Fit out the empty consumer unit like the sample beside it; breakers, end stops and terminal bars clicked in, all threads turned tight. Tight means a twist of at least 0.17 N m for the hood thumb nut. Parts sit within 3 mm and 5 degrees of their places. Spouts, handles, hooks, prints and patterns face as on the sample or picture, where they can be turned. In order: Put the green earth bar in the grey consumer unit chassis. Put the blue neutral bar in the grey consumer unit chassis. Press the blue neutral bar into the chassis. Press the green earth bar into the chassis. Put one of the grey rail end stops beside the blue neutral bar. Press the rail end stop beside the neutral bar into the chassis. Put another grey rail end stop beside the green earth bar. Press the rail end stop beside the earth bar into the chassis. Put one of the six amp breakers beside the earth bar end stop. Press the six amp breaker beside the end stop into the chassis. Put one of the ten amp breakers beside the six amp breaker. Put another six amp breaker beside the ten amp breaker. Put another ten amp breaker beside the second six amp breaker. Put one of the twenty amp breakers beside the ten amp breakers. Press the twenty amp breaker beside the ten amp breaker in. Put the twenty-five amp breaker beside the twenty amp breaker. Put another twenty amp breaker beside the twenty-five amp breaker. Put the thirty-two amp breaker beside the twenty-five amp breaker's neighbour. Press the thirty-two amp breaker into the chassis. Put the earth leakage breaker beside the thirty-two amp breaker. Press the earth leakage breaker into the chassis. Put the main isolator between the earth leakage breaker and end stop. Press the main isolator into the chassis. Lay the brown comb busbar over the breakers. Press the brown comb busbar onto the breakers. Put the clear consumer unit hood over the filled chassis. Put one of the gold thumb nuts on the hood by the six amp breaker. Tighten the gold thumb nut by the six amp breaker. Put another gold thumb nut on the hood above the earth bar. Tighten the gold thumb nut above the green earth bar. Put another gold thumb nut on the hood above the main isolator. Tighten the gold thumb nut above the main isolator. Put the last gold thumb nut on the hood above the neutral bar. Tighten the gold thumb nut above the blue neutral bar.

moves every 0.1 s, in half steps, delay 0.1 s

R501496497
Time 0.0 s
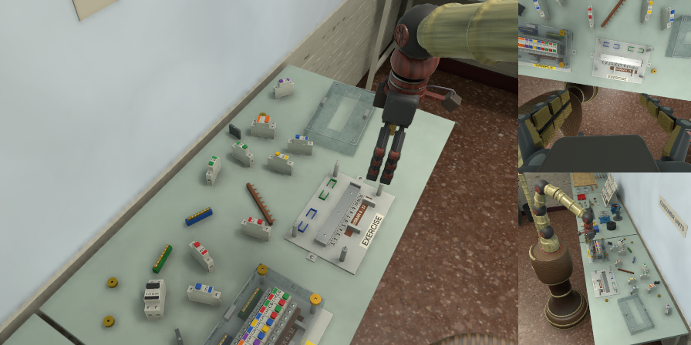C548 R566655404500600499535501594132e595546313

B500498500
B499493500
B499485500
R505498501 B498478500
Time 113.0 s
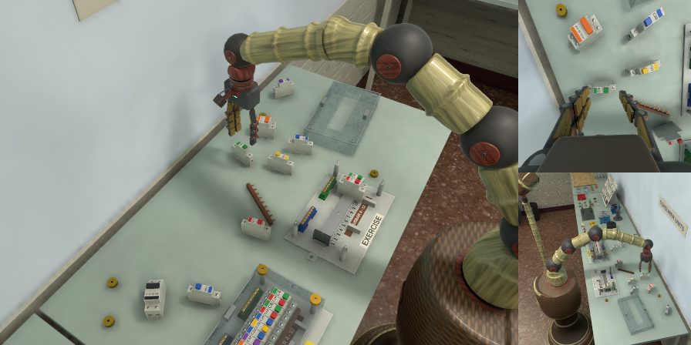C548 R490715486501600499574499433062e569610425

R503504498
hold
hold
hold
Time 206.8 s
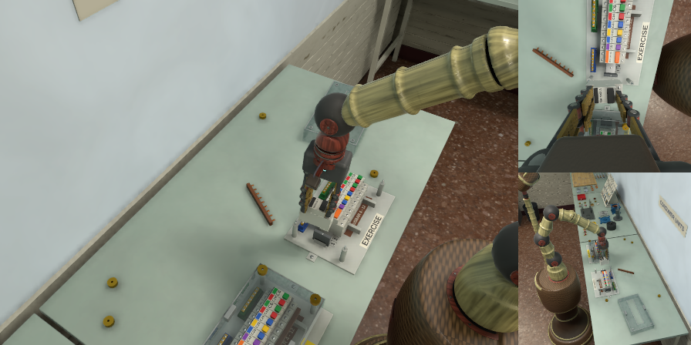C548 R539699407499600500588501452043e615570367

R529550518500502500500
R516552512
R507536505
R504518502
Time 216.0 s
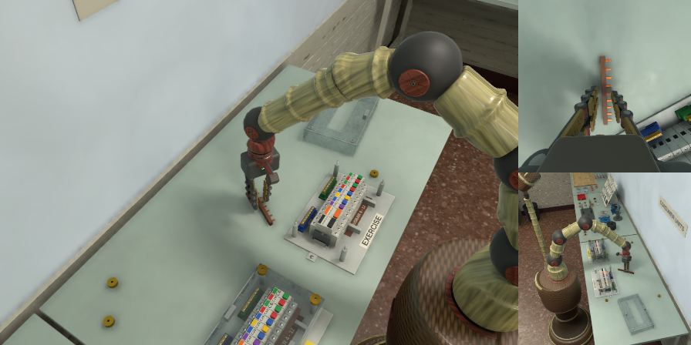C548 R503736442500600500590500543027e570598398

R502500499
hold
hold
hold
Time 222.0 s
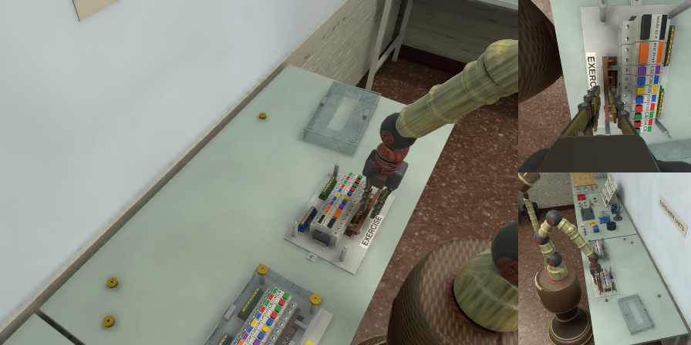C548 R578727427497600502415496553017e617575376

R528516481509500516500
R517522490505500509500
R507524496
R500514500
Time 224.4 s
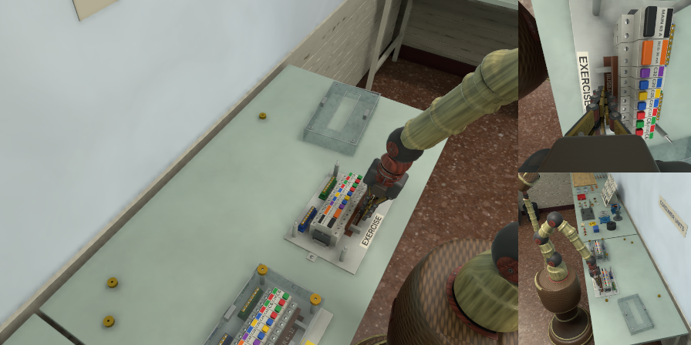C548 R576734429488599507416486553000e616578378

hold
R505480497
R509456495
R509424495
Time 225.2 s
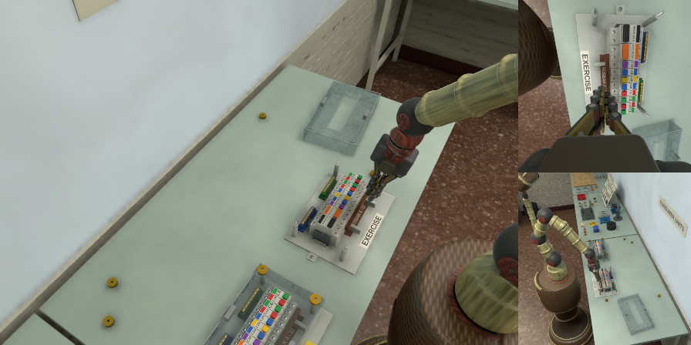C548 R577713432488599508416486552000e625572366

R479488628497496495500
R477500636497496495500
R479500635500496496500
R482498633500496496500
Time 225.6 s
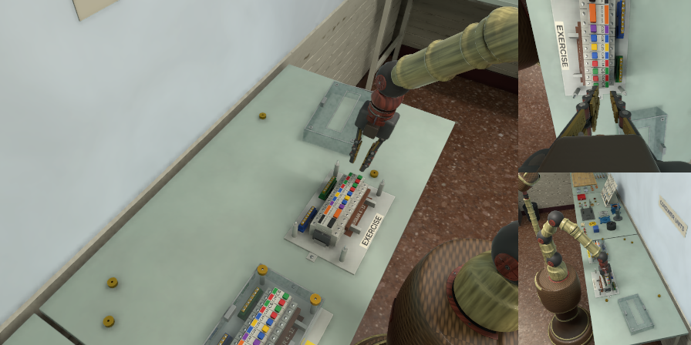C548 R571711459492600504414491550027e617574383

R481496631500496496500
R478498633501496497500
R476498634501496497500
R478498633500498496500
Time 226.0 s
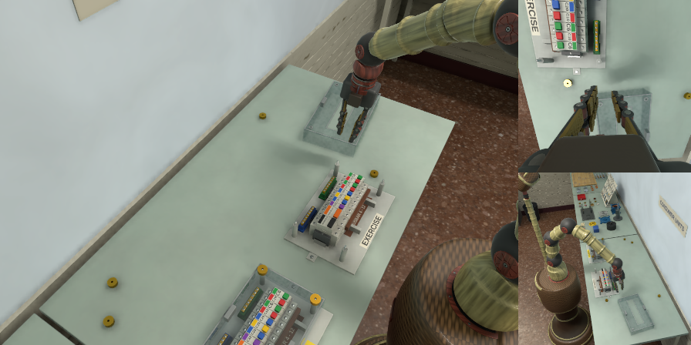C548 R567711488494600502412494548029e608582405

R477496631501496495500
R477498631502496496500
R478498629501496497500
R480500618501496497500
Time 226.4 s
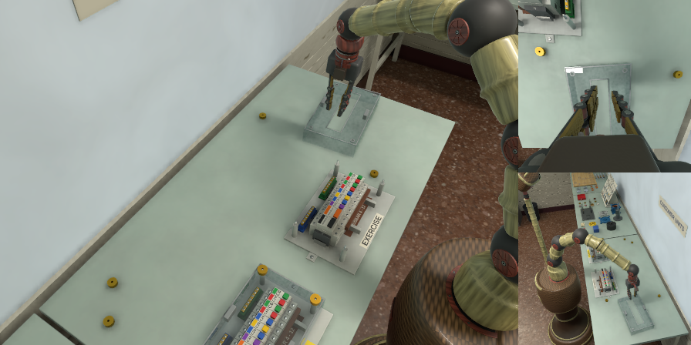C548 R562711517498600500411498545029e601596426

R483502602501496497500
R487516577
R492528551
R497526523
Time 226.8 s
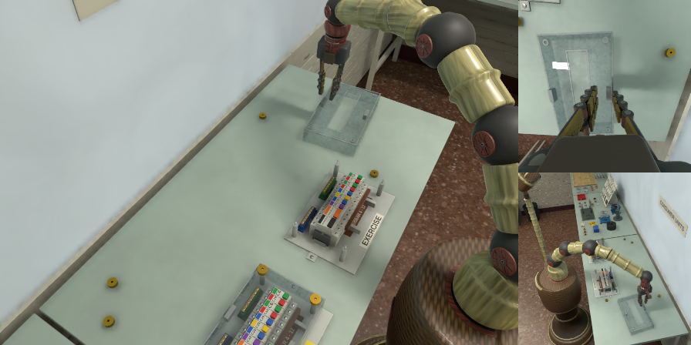C548 R558714538500600499410501543029e596613443

R499516505
hold
R500500496
hold
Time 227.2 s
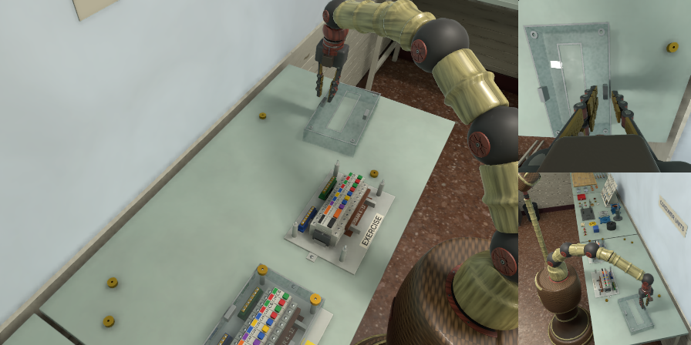C548 R558717540500600500410500543029e595618446

hold
hold
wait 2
R501494495
hold
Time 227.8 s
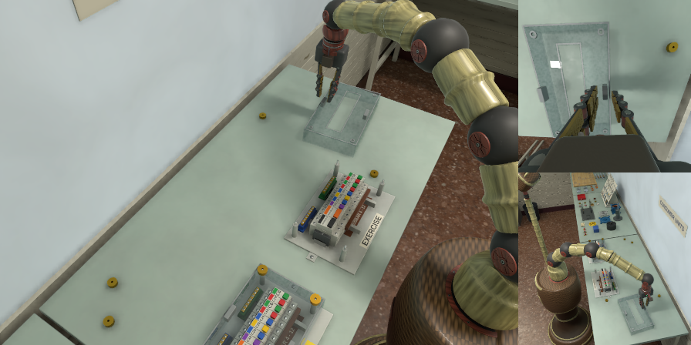C548 R558718540500600500410500543029e595618446

hold
R502496496
hold
R502502496
R501512497
R502520499
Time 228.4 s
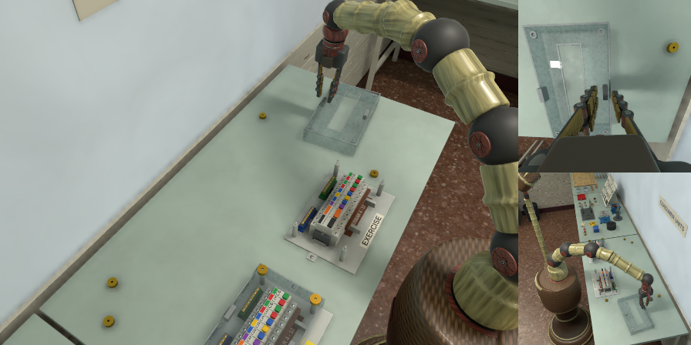C548 R558718540500600500410500543029e595617446

R502526499
R501524497500502500471
R501520497
R501510497
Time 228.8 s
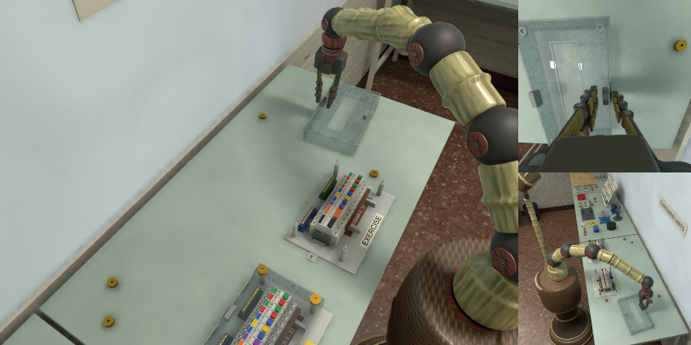C548 R558724540500600500410500544029e595620447

hold
hold
hold
hold
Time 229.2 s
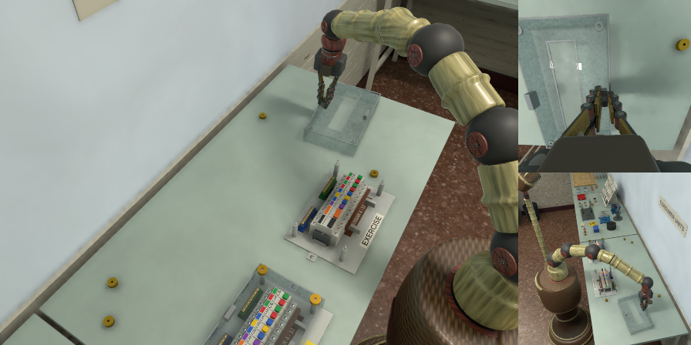C548 R558726540500600500410500544011e595621447

hold
hold
R502478496
R502454496
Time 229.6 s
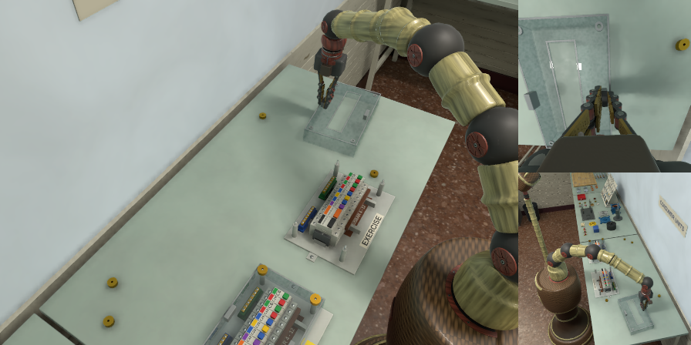C548 R558726540500600500410500544011e595621447

R501416497
R501390495
R499382482
R497396463
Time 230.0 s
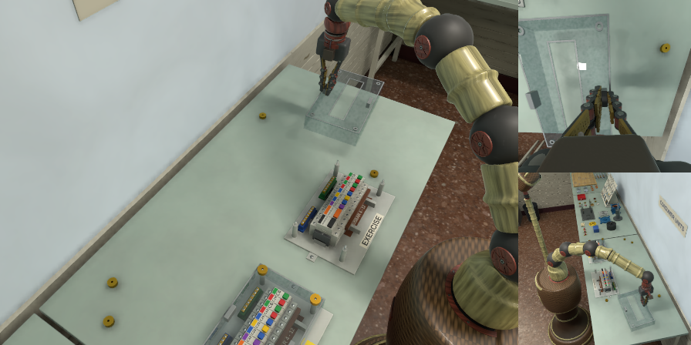C548 R558709540499600500410499544011e596615444

R491432424
R485466391499502498500
R482486369498504497500
R482490365498504497500
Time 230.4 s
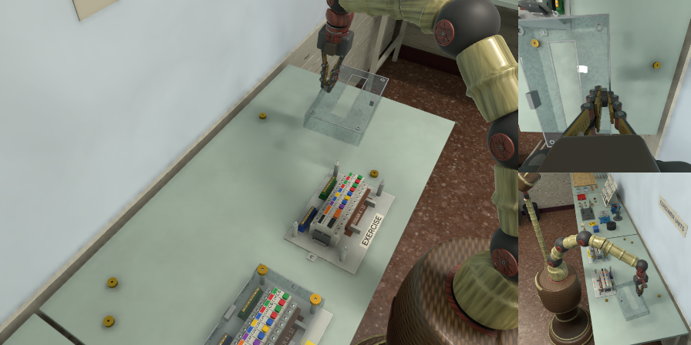C548 R555697522499600501411498545011e598599431

R480494366496504498500
R480494366496504498500
R483494367496504498500
R482494365496504498500
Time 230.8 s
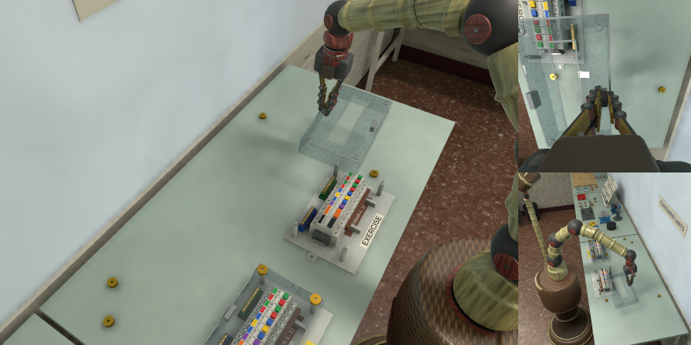C548 R551697493499600502412499548011e600586412

R482492365
R480492366497504499500
R481494368
R481496372495502499500
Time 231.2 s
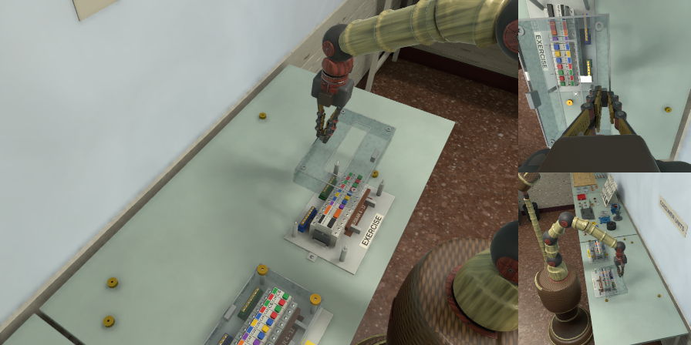C548 R547697465499600502414498551011e603577393

R483504392495502499500
R489516416496502498500
R493536448
R496554472
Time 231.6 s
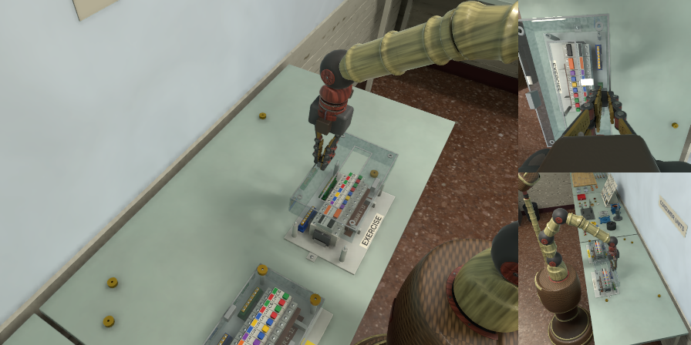C548 R543700444499600501415499553011e607574382

R498562492497500499500
R501556497
R503536498
R503518498
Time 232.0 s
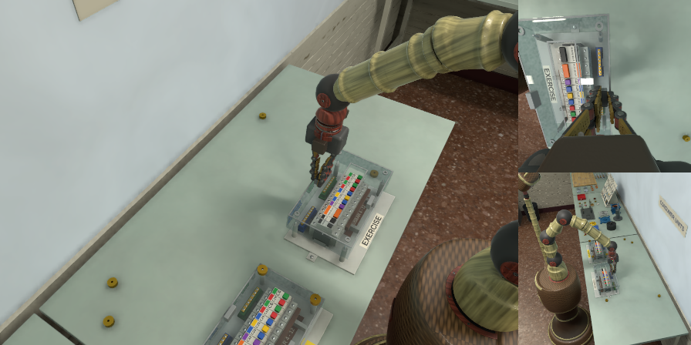C548 R543714442499600500415499553011e602577385

R503504498
hold
hold
R501494497498500497500
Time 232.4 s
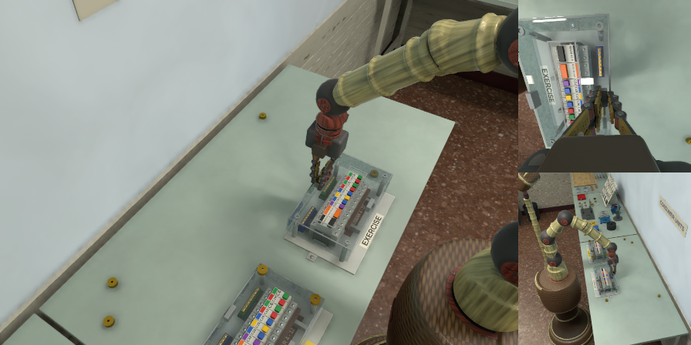C548 R543716442499600501415499553011e601578386

hold
R502500499
R502510499498502497500
R502516496497502495500
